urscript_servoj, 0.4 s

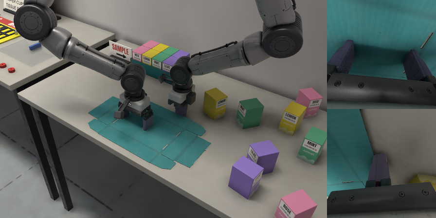R joints 28 23 -115 92 19 -62 14, 141 -88 17, 1 0 -100, 100 0 1, 0. L joints -30 7 -51 87 -21 -64 59, 9 15 14, 0 0 -100, -1 100 0, 94. Torso joints 632. Base. Camera -612 -553 715, 64 46 -62, 59 -81 1
servoj([0.4954, 0.4014, -2.0059, 1.6143, 0.3272, -1.0780, 0.2525]) # right
rq_move(255) # right
servoj([-0.5218, 0.1279, -0.8919, 1.5255, -0.3615, -1.1175, 1.0234]) # left
rq_move(0) # left
set_torso([0.632])
set_base([0.000, 0.000, 0.0000])

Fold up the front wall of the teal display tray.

servoj([0.5027, 0.4310, -2.0054, 1.7121, 0.3205, -1.1428, 0.2671]) # right
servoj([-0.5134, 0.1223, -0.8895, 1.4925, -0.3635, -1.0956, 1.0312]) # left
set_torso([0.631])
set_base([0.000, 0.000, 0.0001])
